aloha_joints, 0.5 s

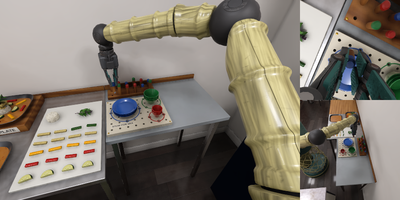R joints 119 7 64 79 -57 -77 41, 791 146 154, 1 0 -100, 34 -94 1, 16. Torso joints 564. Base. Head -4 39. Camera 136 -6 546, 77 -5 -63, -7 -100 0
[2.079, 0.120, 1.121, 1.371, -0.999, -1.339, 0.717, 0.14, 0.564, 0.000, 0.000, 0.000, -0.070, 0.681]

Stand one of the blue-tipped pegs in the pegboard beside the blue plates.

[2.216, 0.265, 1.118, 1.706, -0.967, -1.289, 0.967, 0.00, 0.566, 0.000, 0.000, 0.000, -0.071, 0.681]
